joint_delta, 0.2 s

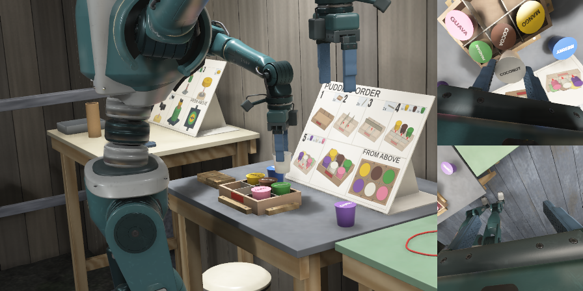R joints -11 114 21 123 -66 85 -142, 340 -339 1174, 0 0 -100, 0 -100 0, 110. L joints 72 47 -98 113 -110 75 41, 387 180 915, 1 -1 -100, 46 89 0, 49. Torso joints 501. Base. Camera -132 -1571 1367, 19 96 -22, 98 -21 -6

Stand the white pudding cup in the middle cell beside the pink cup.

R501500500500500501500500 L492515469595458505588496 B500500500
